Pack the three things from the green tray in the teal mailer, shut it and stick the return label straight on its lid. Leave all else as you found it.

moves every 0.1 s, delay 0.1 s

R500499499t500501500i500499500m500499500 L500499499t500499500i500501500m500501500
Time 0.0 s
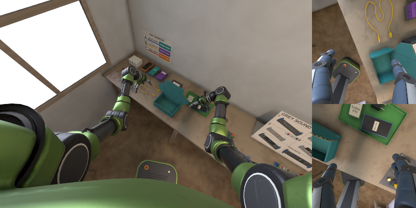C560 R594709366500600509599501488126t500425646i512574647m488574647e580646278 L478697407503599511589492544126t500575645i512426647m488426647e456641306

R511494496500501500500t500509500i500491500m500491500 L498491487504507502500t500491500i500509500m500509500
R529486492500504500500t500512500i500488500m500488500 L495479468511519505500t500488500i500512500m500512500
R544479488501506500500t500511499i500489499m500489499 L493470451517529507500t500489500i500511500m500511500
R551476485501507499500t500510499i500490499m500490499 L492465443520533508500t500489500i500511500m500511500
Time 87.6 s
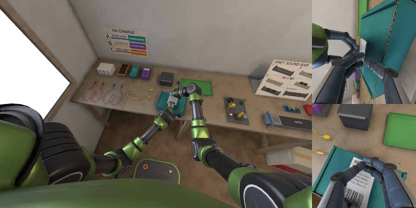C559 R542694387492585552599500515000t500496643i512506646m488504646e563649274 L536695364527537589489593465000t500507644i512494646m488494647e461658259

R500509499501500500500
R502508499
R501507498 Lt500494497i500508496m500507496
Rm500501501
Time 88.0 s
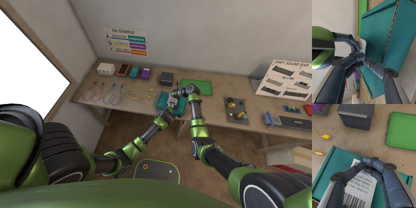C559 R542697389492584553599500515000t500496643i512506646m488503645e563649275 L536695364527537589489593465000t500507644i512494646m488494647e461658260

hold
hold
R508505495m500502502
R515506494 Lt500496498i500505497m500505498
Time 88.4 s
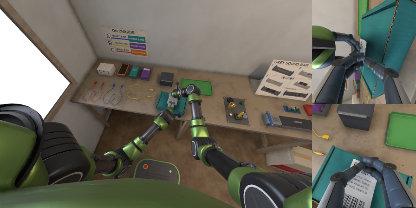C559 R542697389492584554599500515000t500495643i512506646m488502644e563649275 L536695364527537589489593465000t500507644i512494646m488494646e462658260

R512505495 Lt500498499i500502499m500502499
R502505498t500500499m500505503 Lt500501500i500499500m500499500
R489505501 Lt500502500i500498500m500498500
R481505504m500506503 Lt500503500i500496500m500496500
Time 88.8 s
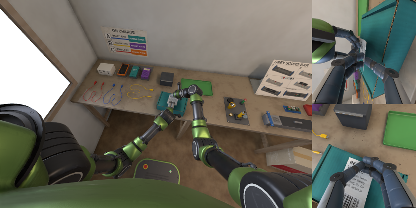C559 R545697388492584553599500516000t500494644i512506646m488500644e564649275 L536695364527537589489593465000t500508644i512494646m488493646e462658260

R476505504 Lt500504500i500495500m500495500
R476506501t500499501 L499499500t500510500i500490500m500491500
R483506493 L500498500t500512501m500492501
R492506486 Lt500511501
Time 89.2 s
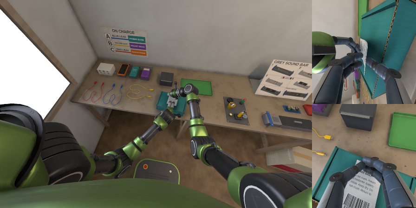C559 R538697390492584553599499515000t500495643i512506646m488504645e562649276 L536695365527537589489593465008t500513644i512488646m488488646e461658260

R503507484t500503499i500497499m500498500 L500498500t500509501
R511507486t500505498m500497500 Lt500508501
R513507491t500505497i500497498m500498500 L499499500m500499500
R511506494t500501500i500501500m500504503 L499499500
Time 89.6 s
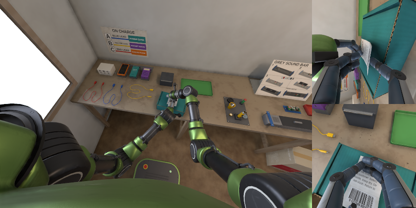C559 R538697386492584554599500515000t500494643i512504646m488501644e562650272 L536694365527537589489593465021t500521645i512482646m488483647e462658260

R508506497t500501500m500505503 L499500499t500504502
R505506499t500501500m500506503 L498500498
R504505501t500501499 L498501496
R503505502m500507504 L498501496t500501501
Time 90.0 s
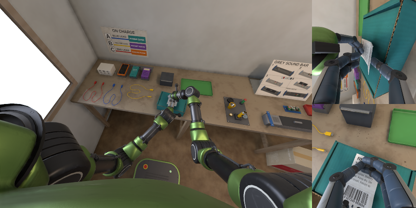C559 R540697385491584554599500516000t500493644i512505645m488499643e563651272 L536694365527537589489593465024t500523646i512482646m488482647e462658260

R503505502m500508504 L498501496
R503505502 L498501495t500499500
R503505502t500501499 L498500494
R502505502 L498500494t500498499
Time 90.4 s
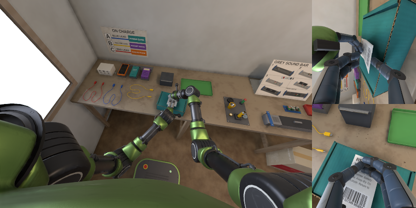C559 R541697386491584553599500516000t500492644i512505646m488498642e563650273 L535694364527537589489593465024t500523647i512482646m488482647e461658259

R502505502m500509505 L498500493
R502504503t500501500 L498500493t500497498
R502504503 L498500492t500496498
R501505503m500509505 L498500492t500496498
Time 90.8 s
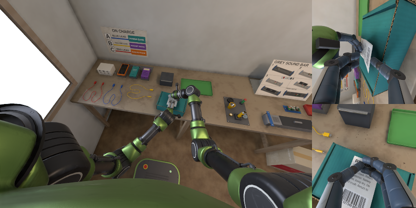C559 R541697387492584553599500516000t500491643i512505646m488498641e563650273 L535694363527536589489593465024t500523647i512482646m488482647e460658258

R501505502 L498500493
R501505502 L498499495
hold
Lt500500501
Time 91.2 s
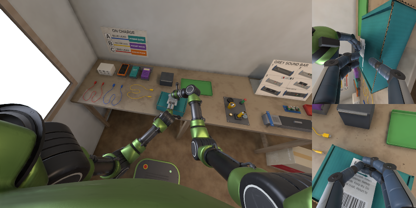C559 R542697388492584553599500516000t500492644i512505646m488499641e563649275 L535694361527537589489593465020t500519645i512482646m488482647e460658258

Rm500509505
hold
hold
R500505500
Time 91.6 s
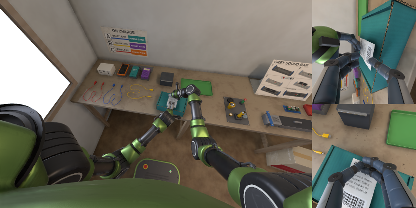C559 R542697388492584553599500516000t500492644i512505646m488498641e563649275 L535694361527537589489593465020t500520646i512482646m488482647e459658258

hold
hold
hold
Rt500500499
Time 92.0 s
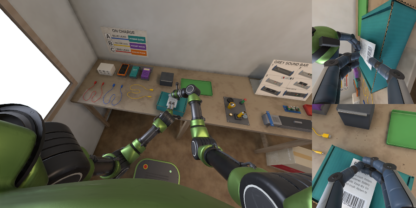C559 R542697388492584553599500516000t500492644i512505646m488499641e563649276 L535694361527537589489593465020t500519646i512482646m488482647e459658258

hold
Rm500510505
hold
hold
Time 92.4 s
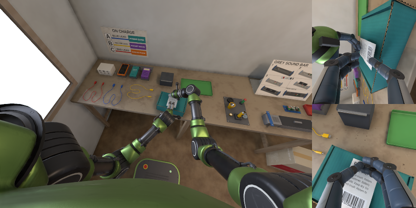C559 R542698388492584553599500516000t500491643i512505646m488499641e563649276 L535694361527537589489593465020t500519646i512482646m488482647e459658258

R500504498 L482498503496509503500t500494500i500504501m500506500
R499504496 L465496507491518506500
R499504494 L454496512488525509500t500494500i500504501m500506500
R498504492 L456495517487527509500t500494500i500506500m500506500
